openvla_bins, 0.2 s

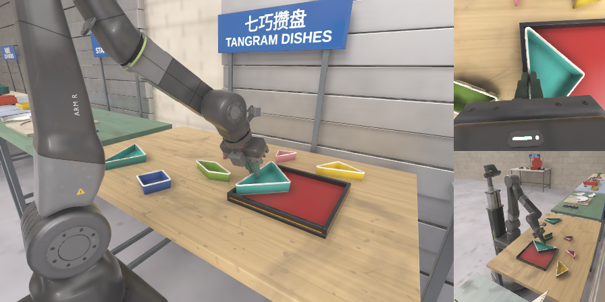R 78 57 665, 37 66 65, 80 13 -58, 4. Base. Camera 320, 0 -94 -34

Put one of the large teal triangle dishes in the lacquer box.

128 128 128 128 128 128 46 128 128 128
